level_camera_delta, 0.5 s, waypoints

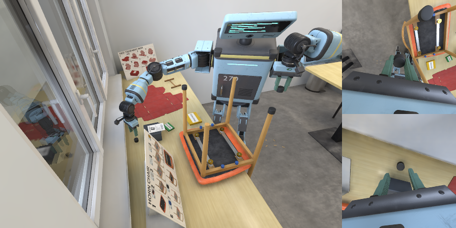R -305 850 891, 0 100 0, -69 0 72, 50. L 492 478 760, 0 100 1, -96 0 27, 29. Base. Camera 945, -4 62 78, 100 6 0

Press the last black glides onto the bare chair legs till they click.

R500515501500500500500 L500500501500500500472 B500500500
